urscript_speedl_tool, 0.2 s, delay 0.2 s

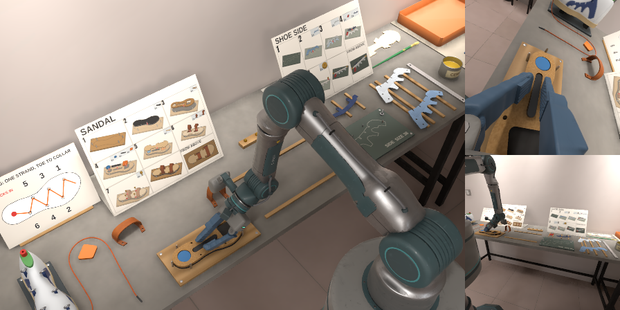R -88 1309 831, -68 63 -37, -59 -17 79, 18. Base. Camera 1354, 0 75 66, 100 0 0

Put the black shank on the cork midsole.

speedl(in_tool([0.048, 0.007, -0.020, 0.00, 0.00, 0.00]), a=5)
rq_move(204)
set_base([0.000, 0.000, 0.00])
